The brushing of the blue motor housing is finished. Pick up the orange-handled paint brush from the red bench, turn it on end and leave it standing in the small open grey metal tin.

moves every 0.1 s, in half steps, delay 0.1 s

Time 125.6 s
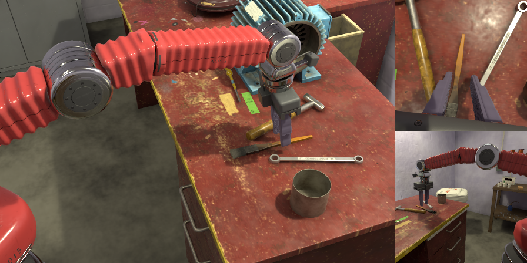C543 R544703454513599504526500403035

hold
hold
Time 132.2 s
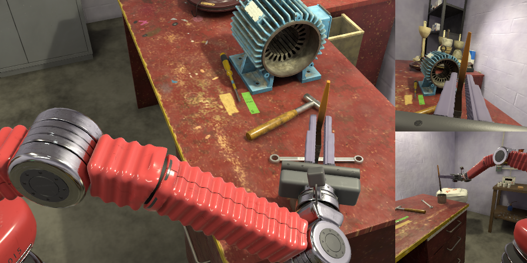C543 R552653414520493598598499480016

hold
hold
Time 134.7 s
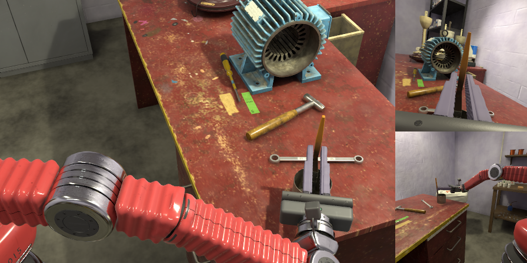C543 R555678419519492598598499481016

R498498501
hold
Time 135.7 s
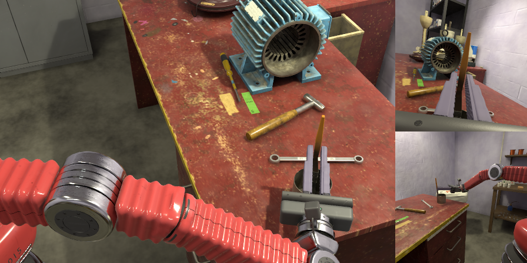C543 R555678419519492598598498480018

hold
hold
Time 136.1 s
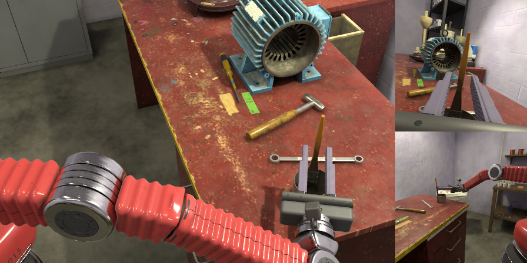C543 R555678419519492598598498480036

R496496484500500500540
R493492465500500500540
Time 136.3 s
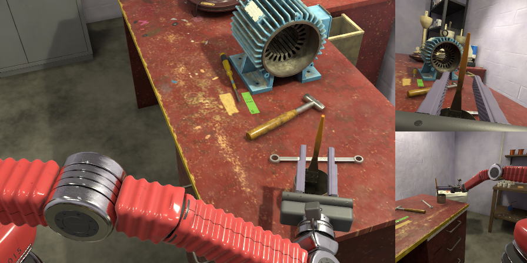C543 R555678418519492598598498480054

R489480445500500500540
R486468433500500500540
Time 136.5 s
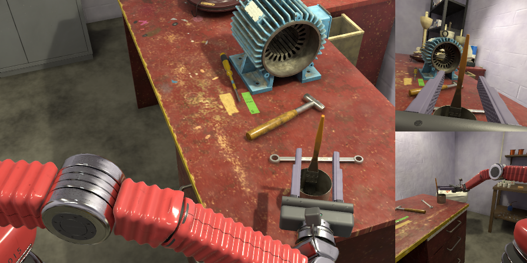C543 R554677413519492598598498480072

R486452429500500500540
R486442438500498500540
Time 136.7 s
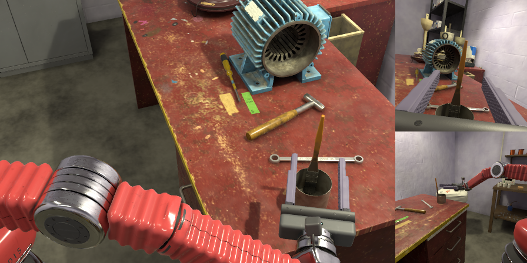C543 R553674408520492598598498480085

R490442454500498500538
R492450468
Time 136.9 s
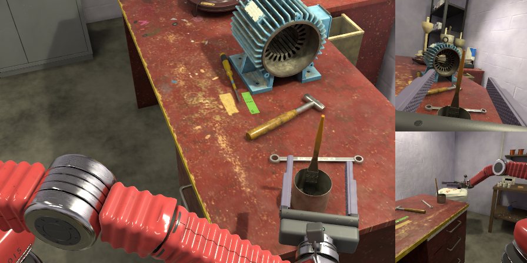C543 R551667401519492598598498481108

R496470484
R497488495
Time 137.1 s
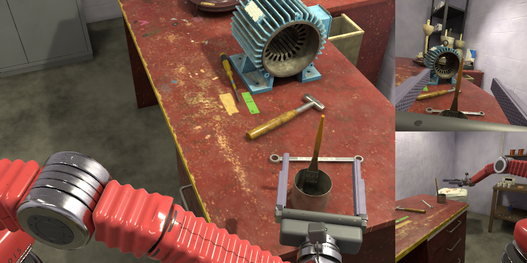C543 R551664398519492598598498481126

hold
hold
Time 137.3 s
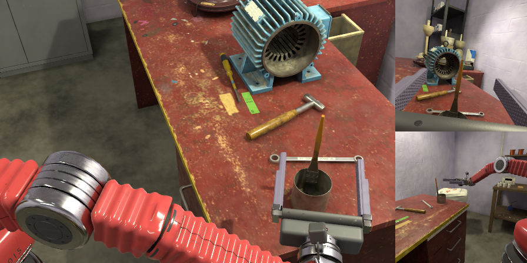C543 R551664398519492598598498481128

hold
hold
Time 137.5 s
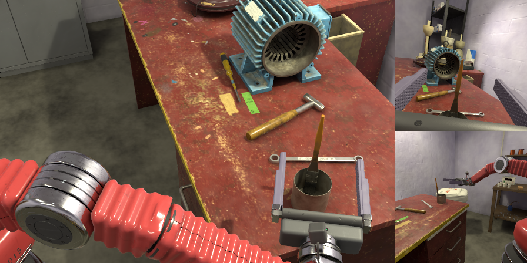C543 R551664398519492598598498481128

hold
hold
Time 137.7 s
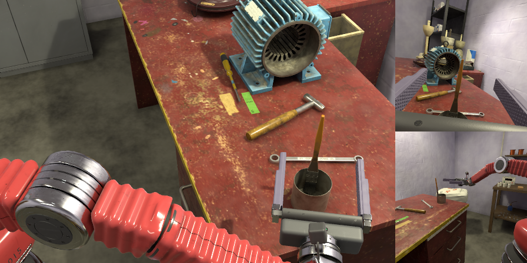C543 R551664398519492598598498481128

hold
hold
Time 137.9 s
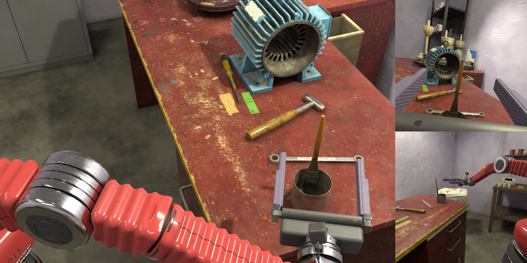C543 R551664398519492598598498481128

done
